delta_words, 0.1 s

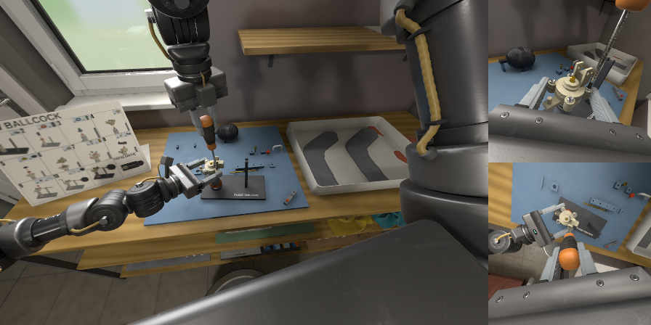R -91 250 327, 1 100 0, 79 -1 61, 28. L -112 433 346, 70 22 68, 70 0 -72, 72. Base. Head -16 50. Camera 1398, 0 76 65, 100 0 0

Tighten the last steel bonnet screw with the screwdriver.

R down 1 away 1 cw 8 close 28 L right 0 tipaway 0 close 10 B500500500
